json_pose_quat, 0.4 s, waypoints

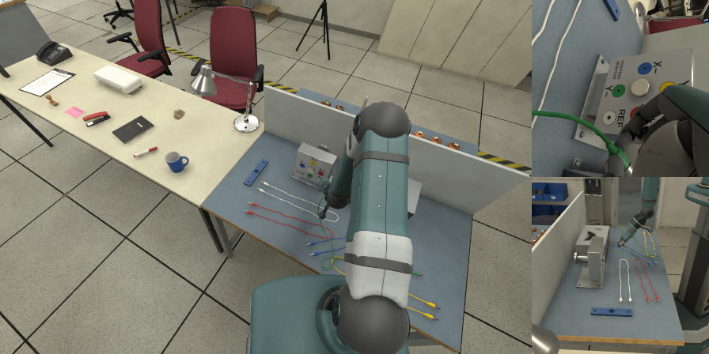R 558 -111 145, 21 -51 -83, 89 46 -6, 2, tips 19 33 107, 19 55 109, 6 46 62. Base. Camera 13 172 1010, 59 -1 -81, -1 -100 0
{"arm": {"position": [0.558, -0.111, 0.145], "rotation": [0.230, 0.491, 0.822, -0.174], "gripper": 0.002, "thumb": [0.019, 0.033, 0.107], "index": [0.019, 0.055, 0.109], "middle": [0.006, 0.046, 0.062]}, "base": [0.000, 0.000, 0.000]}

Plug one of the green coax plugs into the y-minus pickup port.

{"arm": {"position": [0.593, -0.059, 0.113], "rotation": [0.187, 0.332, 0.894, -0.237], "gripper": 0.000, "thumb": [0.019, 0.040, 0.103], "index": [0.021, 0.044, 0.102]}}
